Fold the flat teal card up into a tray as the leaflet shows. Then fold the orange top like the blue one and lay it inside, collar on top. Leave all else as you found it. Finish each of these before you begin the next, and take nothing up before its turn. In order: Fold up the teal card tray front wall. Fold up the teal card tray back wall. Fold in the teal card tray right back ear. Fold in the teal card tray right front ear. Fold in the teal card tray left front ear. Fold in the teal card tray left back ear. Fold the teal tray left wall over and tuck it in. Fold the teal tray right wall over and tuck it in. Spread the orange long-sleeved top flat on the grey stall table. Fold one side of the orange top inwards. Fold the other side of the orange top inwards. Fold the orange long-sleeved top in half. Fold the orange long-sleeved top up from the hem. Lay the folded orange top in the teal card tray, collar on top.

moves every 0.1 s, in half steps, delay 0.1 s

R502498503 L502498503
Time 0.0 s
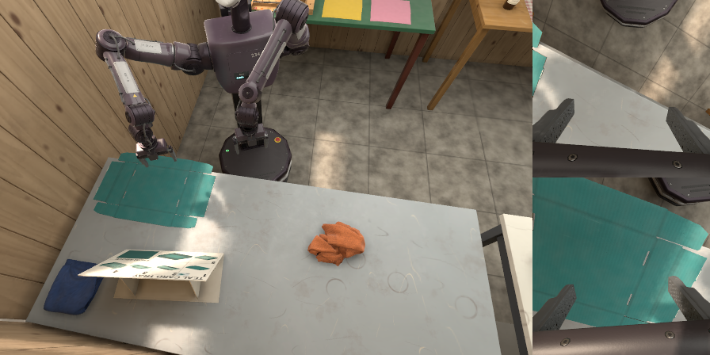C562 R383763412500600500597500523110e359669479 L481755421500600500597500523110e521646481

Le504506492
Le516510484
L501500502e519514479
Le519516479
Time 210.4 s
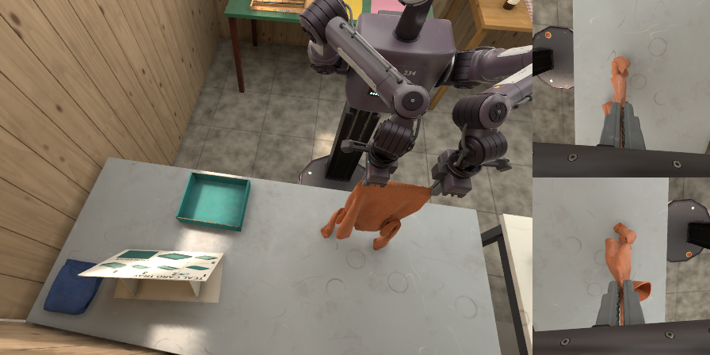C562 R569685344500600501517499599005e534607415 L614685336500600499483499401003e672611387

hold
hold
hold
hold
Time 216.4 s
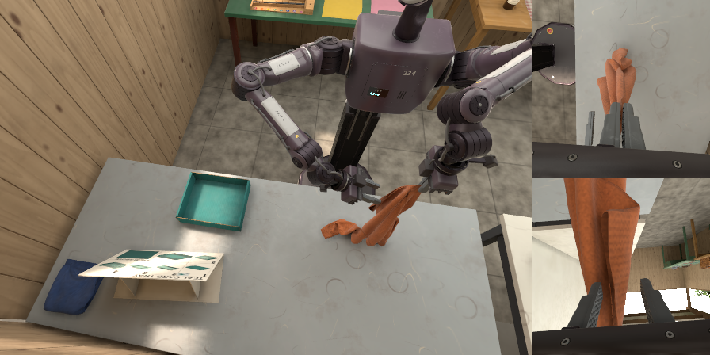C562 R586715348589543487514500599045e484659421 L605683337500600500483500401003e663607390

R436500513
R439500514500502500500
R442498512499502498500
R445498512500502497500
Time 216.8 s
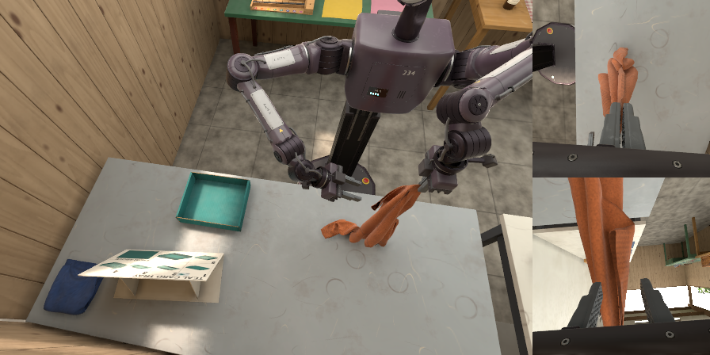C562 R572716351590542485516500599045e479659431 L605683337500600500483500401003e663607390

R453498509
R475498506
R495498503
hold
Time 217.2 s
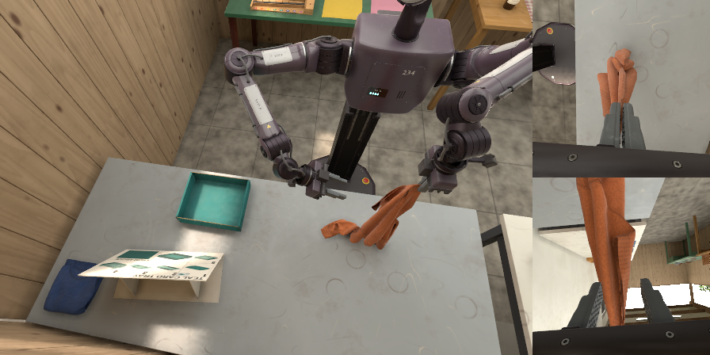C562 R561715353590541485517500599045e477660438 L605683337501600500483500401003e663607390

hold
hold
hold
L503498505
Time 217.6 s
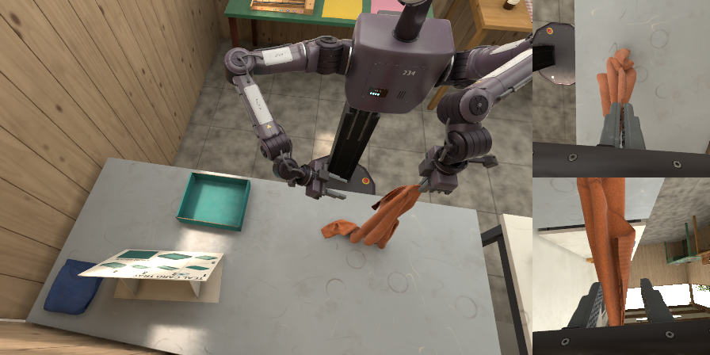C562 R561715353590541485517500599045e477660438 L605683337500600500483500401003e663607390

R506498501 L505498504
hold
hold
hold
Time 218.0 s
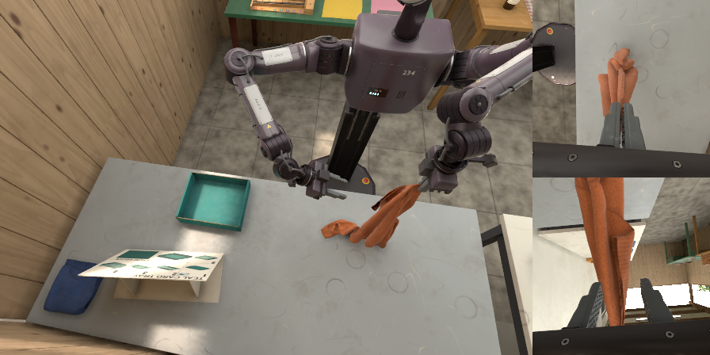C562 R562715353590541485517500599045e477660438 L606683337501600500483500401003e663607390

hold
hold
hold
hold
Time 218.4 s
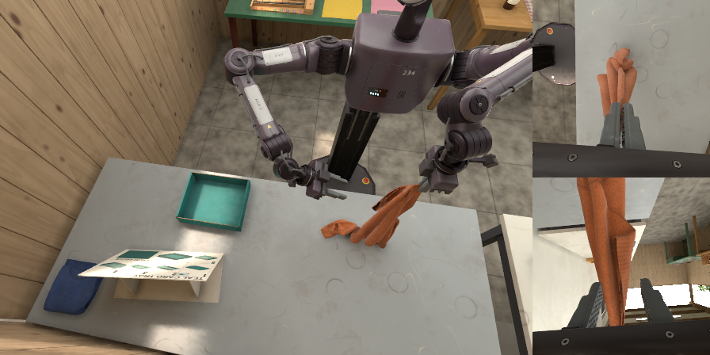C562 R562715353590541485517500599045e477660438 L606683337500600500483500401003e663607390

hold
hold
hold
hold
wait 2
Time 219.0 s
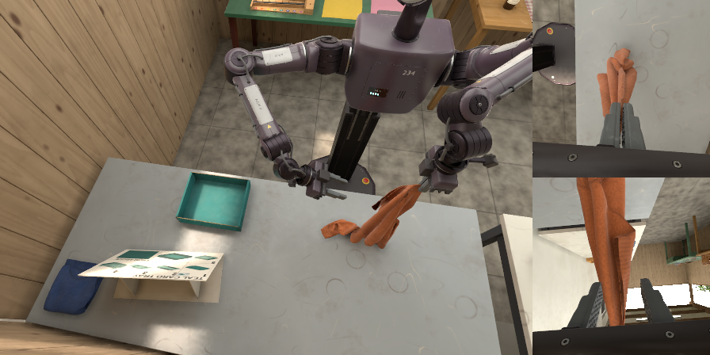C562 R562715353590541485517500599045e477660438 L606683337501600500483500401003e663607390

hold
hold
hold
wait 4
R519510496499494498500
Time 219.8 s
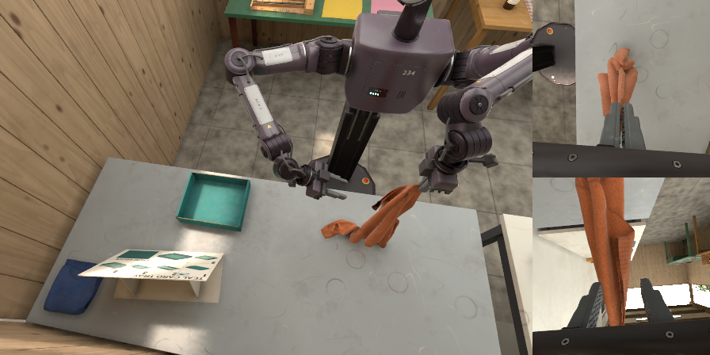C562 R562715353590541485517500599045e477660438 L606683337501600500483500401003e663607390

R534524488499488498497
R540530484500486497500e524500434
R541532481500484497500
R543532482499482496500
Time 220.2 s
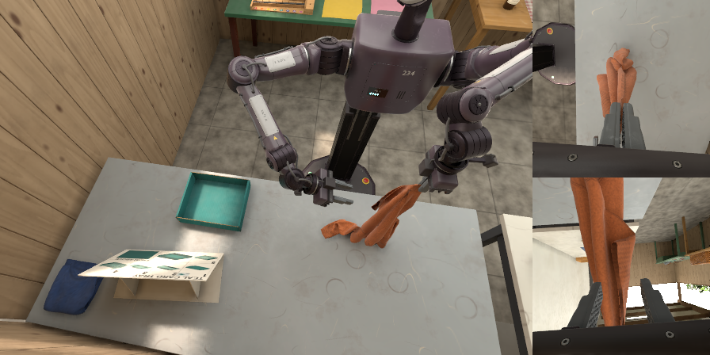C562 R568721350592539493508499600045e480660428 L606683337500600500483500401003e663608390

R544534483499482496494 L503498505
R543532484499484496500
R540530484499484496500
R538530485499486498500
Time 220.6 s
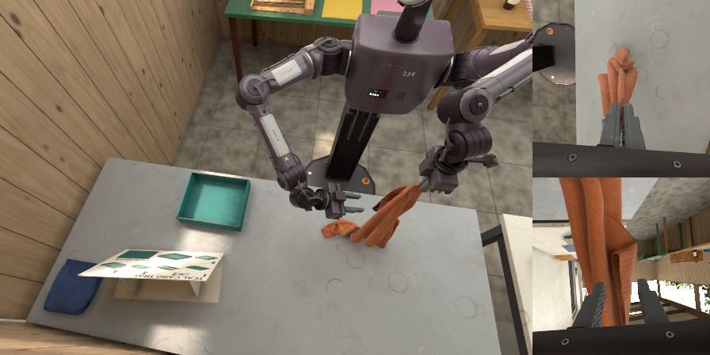C562 R577729345593536506494500600038e488665414 L606683337501600500483500401003e663608391

R534526486499488498500
R520514493499492498500
R507504500500498500497
R502498503500500500497
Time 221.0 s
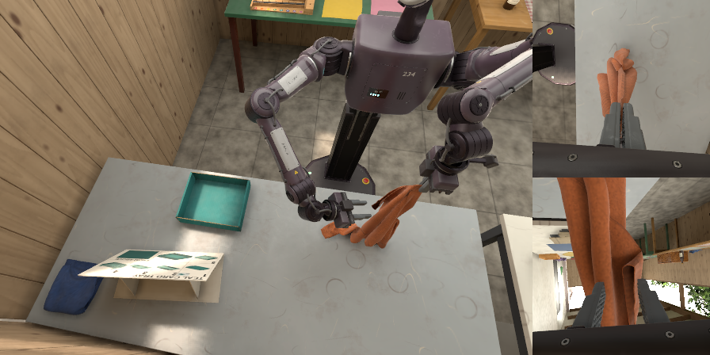C562 R583733342593534514486500599038e495669405 L606683337500600500483500401003e663608391

R501498504500500500497
R501498502500500500497
R501498502500502500497
hold
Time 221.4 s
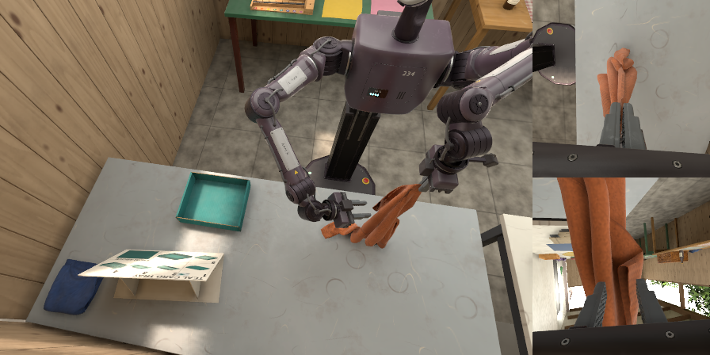C562 R583733342593534514486500599035e495669405 L606683337500600500483500401003e663608391

hold
hold
hold
hold
hold
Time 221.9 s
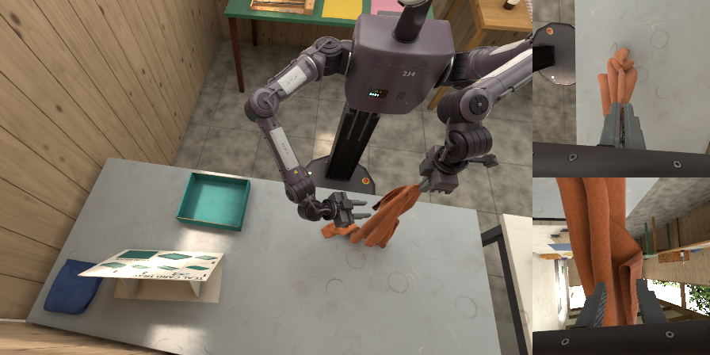C562 R583733342593534513486500599035e495669405 L606683337500600500483500401003e663608391

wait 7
R502500503500490500500
R506504505500482500500
R509504506498478501500
R511506509498476501497
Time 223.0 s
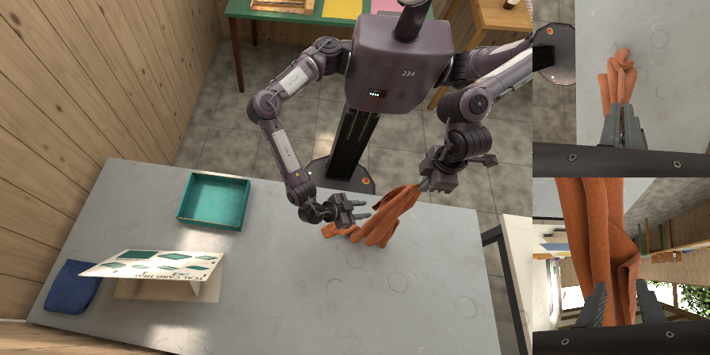C562 R583734343592534519479500598035e498669403 L606683337501600500483500401003e663608391

R516506508500476500500
R517508510501476502500
R518508512501476502500
R521508509500480500500
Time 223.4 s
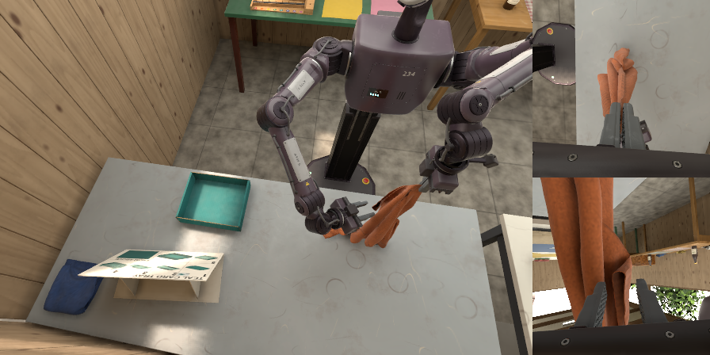C562 R586736344587534536462500592035e506669395 L606683337500600500483500401003e663608391

R526510513500488500500
R529510516
R532512521
R529510521
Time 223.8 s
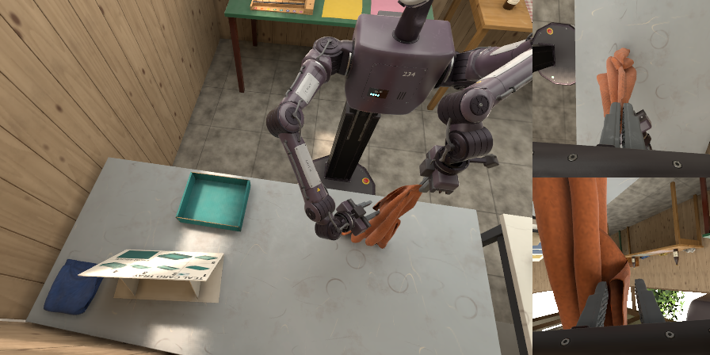C562 R591738346583534545452500588032e512670391 L606683337500600500483500401003e663608391

R518506514
hold
hold
R501498502
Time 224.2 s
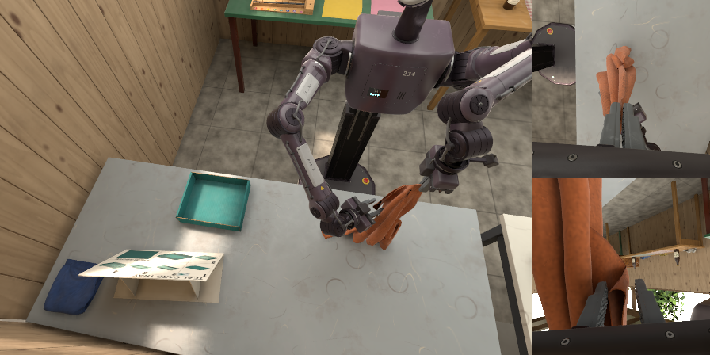C562 R595740349583534545453500588032e513671391 L606683337500600500483500401003e663608391

hold
hold
hold
hold
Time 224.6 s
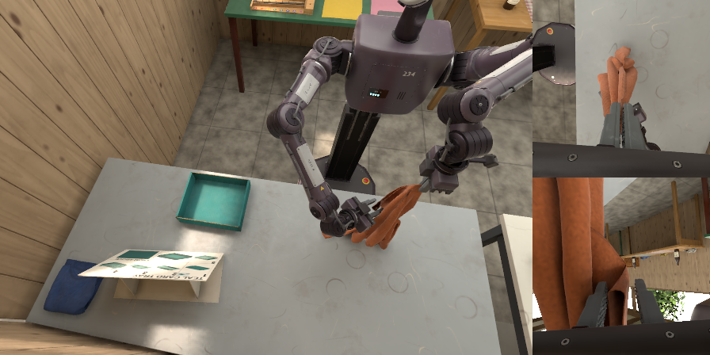C562 R595740349583534545453500588032e513671391 L606683337500600500483500401003e663608391

hold
hold
hold
hold
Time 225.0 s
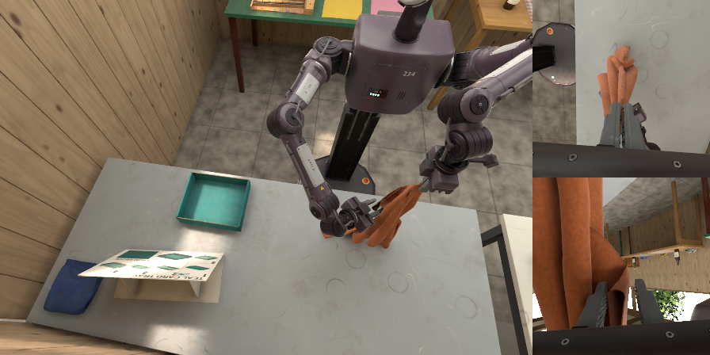C562 R595740349583534545453500588032e513671391 L606683337500600500483500401003e663608391

hold
hold
hold
hold
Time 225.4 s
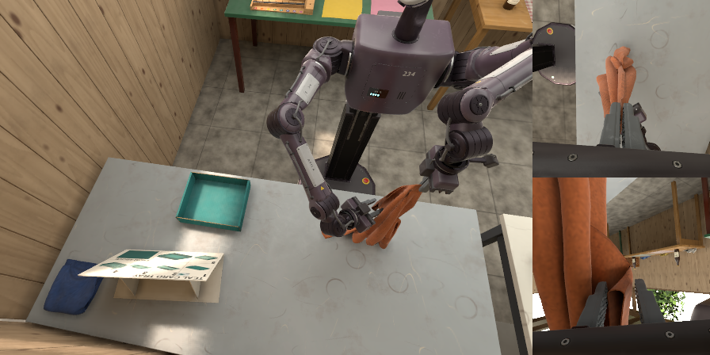C562 R595740349583534545453500588032e513671391 L606683337500600500483500401003e663608391

hold
R502498503500500500468
hold
hold
hold
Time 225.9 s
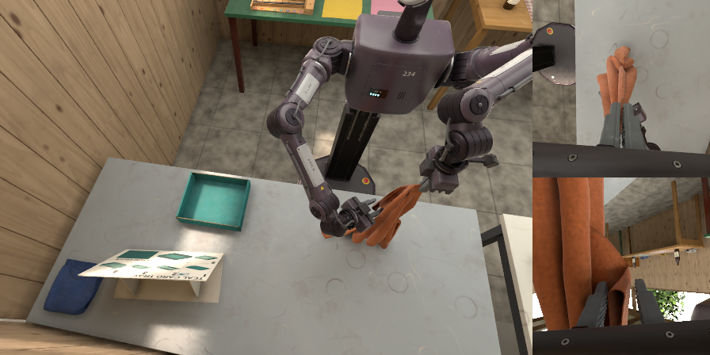C562 R595740349583534545453500588032e513671391 L606683337500600500483500401003e663608391

hold
hold
hold
hold
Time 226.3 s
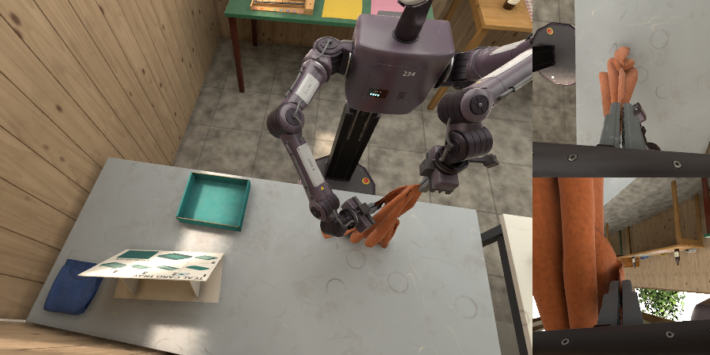C562 R595740349583534545453500588003e513671391 L606683337500600500483500401003e663608391

hold
hold
hold
hold
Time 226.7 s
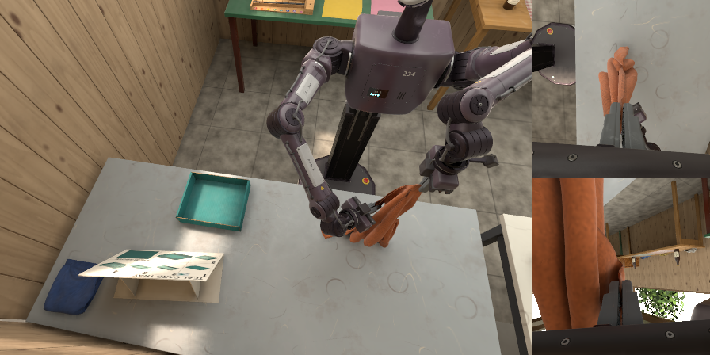C562 R595740349583534545453500588003e513671391 L606683337500600500483500401003e663608391

hold
hold
hold
R485482503496508505500 L504498502
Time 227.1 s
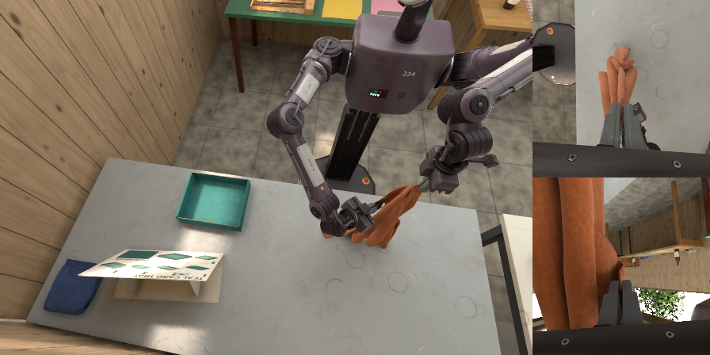C562 R595740349583534545453500588003e513671391 L606683337500600500483500401003e663608391

R470466502494514512500 L507498503
R465458503493516515500 L505498504
R468458503494516516500 L505498504
R468460503494518516500e470448531 L507498503
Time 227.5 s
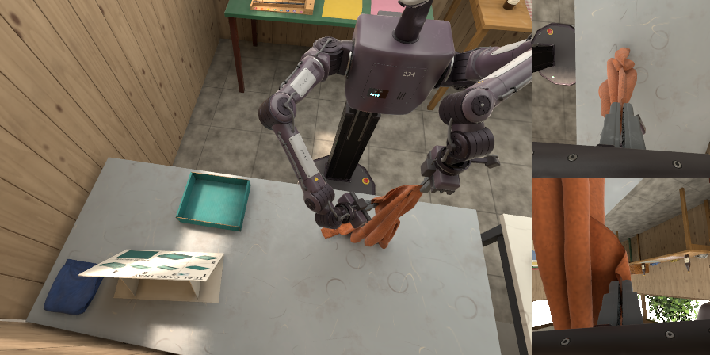C562 R590734349584542536461500592003e505663396 L607683337500600500483500401003e664608391

R471462501494518516500e472452532 L508498501
R473462500494516516500e479456529 L510500500
R473462500497514520500e485456528 L510500500
R474462499496514522500e490458527 L508498501
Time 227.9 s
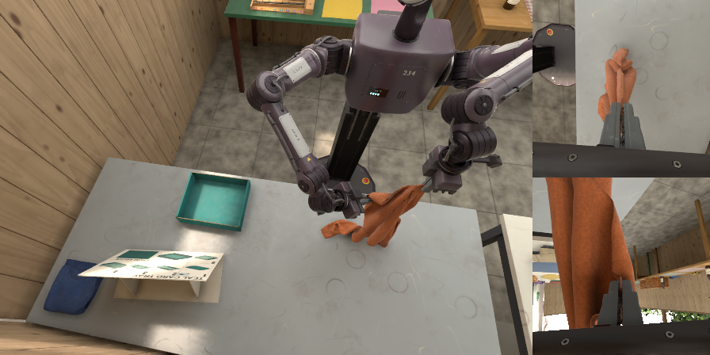C562 R583725349582553523473500596003e498651404 L608683337500600500483500401003e665607390

R476462500497512524500e492466523 L510498503
R474462501499512526500e497468520 L510498503
R476462500499514526500e501464519 L508498501
R477464499497514527500 L510500500
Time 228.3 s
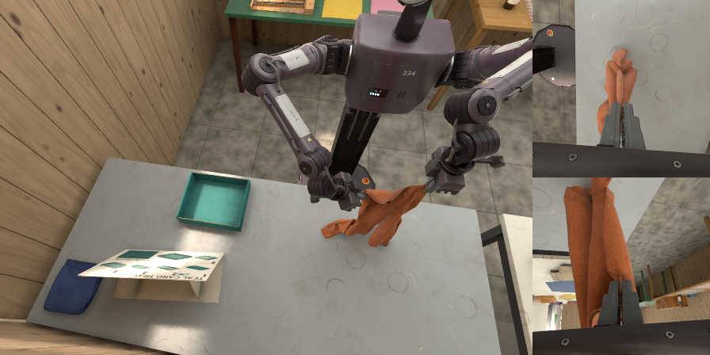C562 R577717348573568513484498599003e495643411 L609683337500600500483500401003e666607391

R476464497497512527500 L510498500
R477464499497514527500 L511498502
R479462498497514527500 L510498503
R482462498497512527500e518468502 L508500501
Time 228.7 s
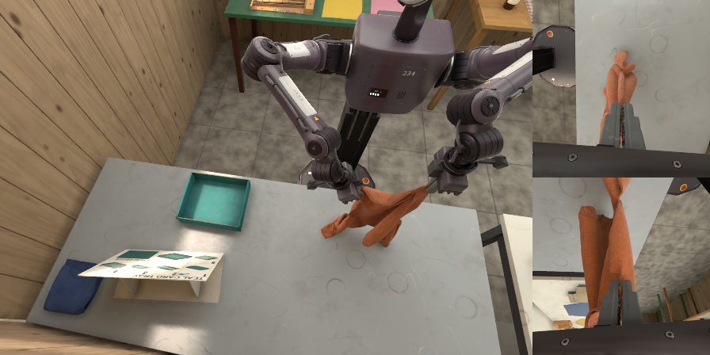C562 R571709347559581504495499600003e497633416 L611683336500600500483500401003e667607391

R484460499499512526500e523470498 L508498501
R484460499501512526500 L508500501
R484460499502508528500 L508498501
R487462499502508528500 L510498500
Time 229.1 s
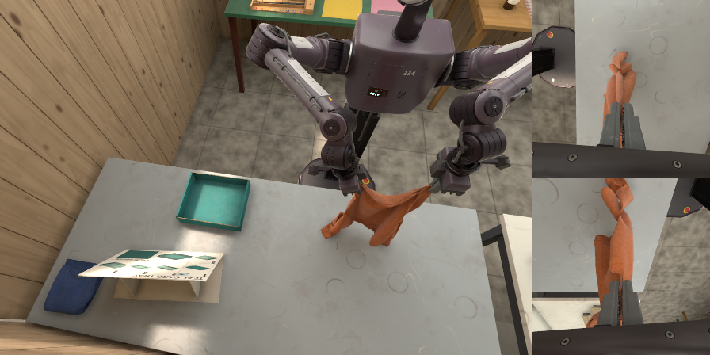C562 R567701346541591498505500600003e502625417 L612683336500600500483500401003e668607391

R488462501503508525500 L510498503
R488464501502506523500 L510498503
R488464501502506523500 L507498503
R488464501503508522500 L506500501
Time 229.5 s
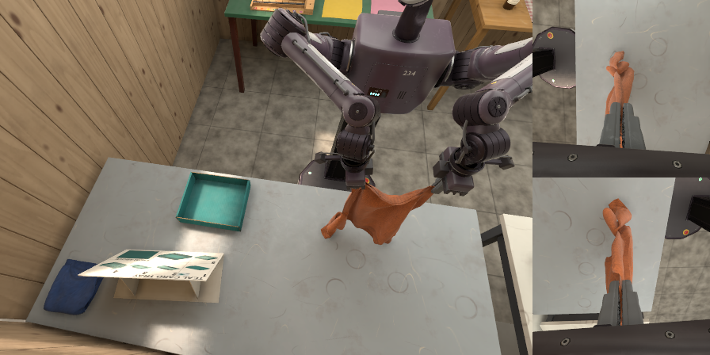C562 R563693346523597498510499599003e512616417 L614683336500600500483500401003e669607391

R490464500503508522500 L506500501
R491464501502506523500 L507498503
R494466502502506520500 L507498503
R497480502501504512500
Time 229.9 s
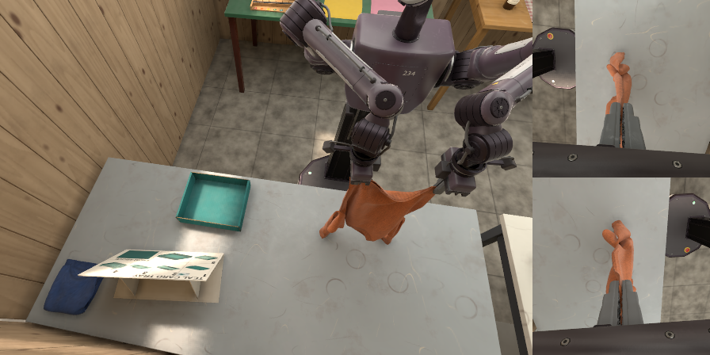C562 R561685345505600500516500599003e524608417 L615683336500600500483500401003e670607391

L502500503
hold
R497500502500500500500
R500498503
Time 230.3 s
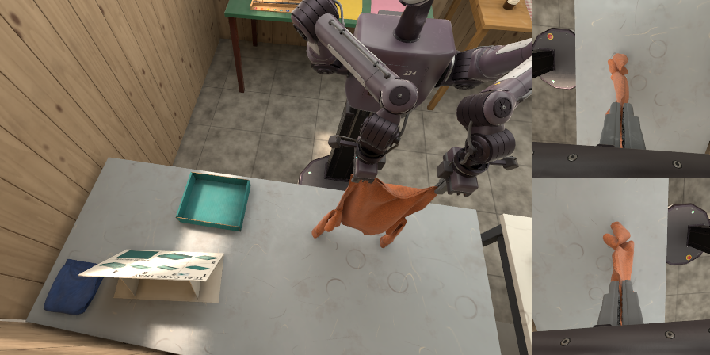C562 R560682345500600500517500598003e529607417 L616683336500600500483500401003e670607392

hold
hold
hold
hold
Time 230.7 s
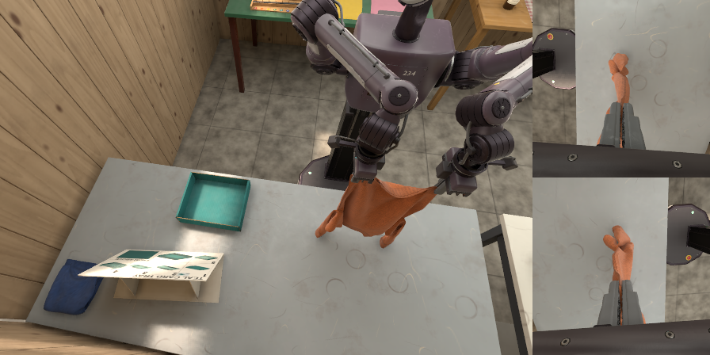C562 R560682345500600500517500599003e529607417 L616683336500600500483500401003e670607391

L500498503
hold
hold
hold
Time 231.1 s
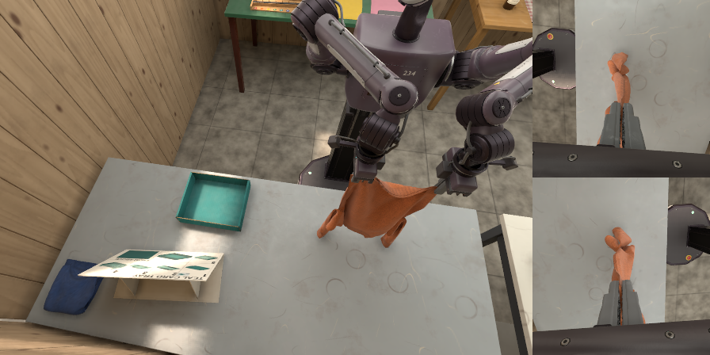C562 R560682345500600500517500599003e529607417 L616683335500600500483500401003e670607392

hold
hold
hold
hold
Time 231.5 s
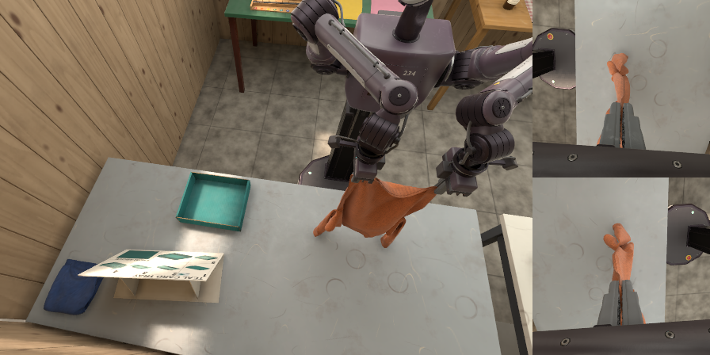C562 R560682345500600500517500599003e529607417 L616683336500600500483500401003e670607392

hold
hold
hold
hold
